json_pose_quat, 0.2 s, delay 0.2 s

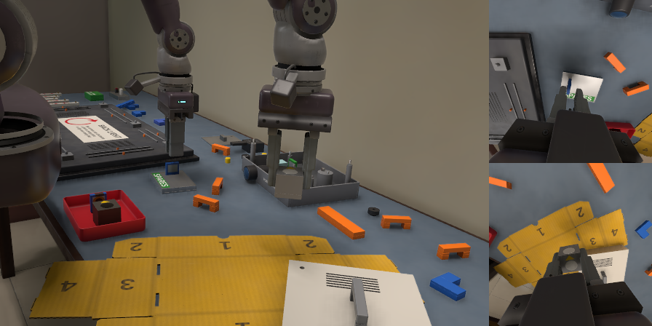R 423 -255 136, 1 0 -100, 81 -58 0, 36. L 406 131 69, 0 0 -100, -10 -99 0, 18. Base. Camera 45 -769 360, 48 82 -31, 87 -49 6
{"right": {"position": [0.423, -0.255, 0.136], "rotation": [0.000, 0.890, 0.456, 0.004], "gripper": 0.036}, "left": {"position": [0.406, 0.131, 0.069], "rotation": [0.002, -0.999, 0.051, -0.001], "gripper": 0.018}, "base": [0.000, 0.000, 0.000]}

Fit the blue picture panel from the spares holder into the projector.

{"right": {"position": [0.422, -0.255, 0.136], "gripper": 0.001}, "left": {"position": [0.404, 0.135, 0.045], "rotation": [0.002, -0.999, 0.044, 0.000]}}
